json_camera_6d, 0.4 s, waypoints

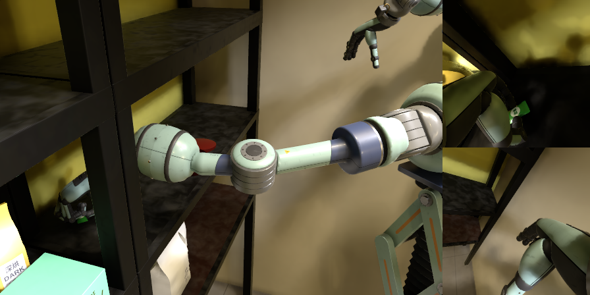R 426 -266 1188, 1 90 44, -46 -39 80, 96, tips 15 -12 123, 21 106 124, 4 106 125, -13 107 122. L -334 176 931, 1 92 39, 87 -19 44, 9, tips 17 -29 106, 18 -62 107, 6 -43 71, -10 -40 64. Camera 568, -1 -90 -44
{"right": {"position": [0.426, -0.266, 1.188], "rotation": [-0.889, 0.210, -0.406, -0.457, -0.389, 0.800], "gripper": 0.096, "thumb": [0.015, -0.012, 0.123], "index": [0.021, 0.106, 0.124], "middle": [0.004, 0.106, 0.125], "ring": [-0.013, 0.107, 0.122]}, "left": {"position": [-0.334, 0.176, 0.931], "rotation": [-0.485, -0.340, 0.806, 0.875, -0.195, 0.444], "gripper": 0.009, "thumb": [0.017, -0.029, 0.106], "index": [0.018, -0.062, 0.107], "middle": [0.006, -0.043, 0.071], "ring": [-0.010, -0.040, 0.064]}}

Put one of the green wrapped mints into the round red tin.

{"right": {"position": [0.426, -0.266, 1.188], "rotation": [-0.889, 0.209, -0.407, -0.457, -0.390, 0.799], "gripper": 0.096, "thumb": [0.015, -0.012, 0.123], "index": [0.021, 0.106, 0.124], "middle": [0.004, 0.106, 0.125], "ring": [-0.013, 0.107, 0.122]}, "left": {"position": [-0.317, 0.114, 0.923], "rotation": [-0.409, -0.361, 0.838, 0.912, -0.144, 0.383], "gripper": 0.000, "thumb": [0.017, -0.032, 0.105], "index": [0.019, -0.058, 0.106], "middle": [0.006, -0.044, 0.067], "ring": [-0.010, -0.040, 0.060]}}
